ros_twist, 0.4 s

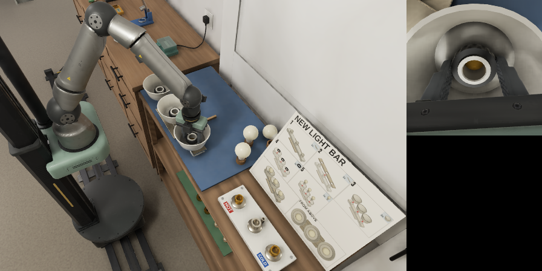R 444 -252 59, 0 0 -100, 62 -79 0, 54. Base. Camera 147 -887 953, 30 55 -78, 88 -47 1

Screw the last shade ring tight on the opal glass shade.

twist: {linear: {x: -0.001, y: 0.000, z: -0.001}, angular: {x: 0.00, y: 0.00, z: -0.82}}
gripper: {position: 0.064}
cmd_vel: {linear: {x: 0.000, y: 0.000}, angular: {z: 0.000}}
